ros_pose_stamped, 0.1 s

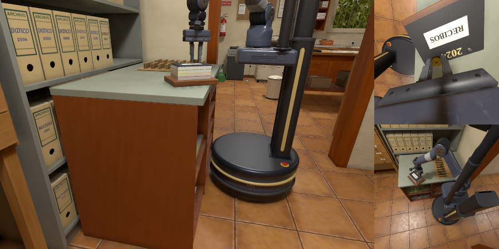R 324 435 878, 0 0 -100, 83 55 0, 23. Base. Camera 74 1410 968, 26 -89 -38, -96 -29 1
pose: {position: {x: 0.3235, y: 0.4348, z: 0.8776}, orientation: {x: 0.472, y: 0.881, z: 0.000, w: 0.001}}
gripper: {position: 0.0233}
base: {forward: 0.0000, left: 0.0000, turn_left: 0.000}

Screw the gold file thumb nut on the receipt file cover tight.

pose: {position: {x: 0.3235, y: 0.4338, z: 0.8778}, orientation: {x: 0.653, y: 0.758, z: -0.001, w: 0.001}}
gripper: {position: 0.0003}
